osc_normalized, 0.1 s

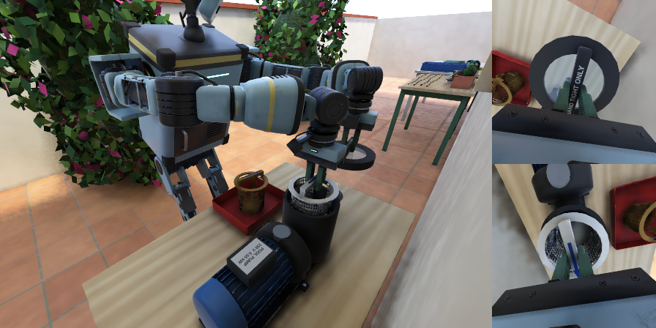R 586 -16 250, 0 0 -100, -100 0 0, 16. L 575 215 271, 0 -1 -100, 99 16 0, 17. Base. Camera 800 -475 592, -62 60 -50, 71 71 -3

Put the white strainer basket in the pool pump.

[0.000, -0.001, -0.067, 0.000, 0.000, 0.000, 0.83, 0.000, 0.000, 0.000, 0.000, 0.000, 0.000, 1.00, 0.000, 0.000, 0.000]
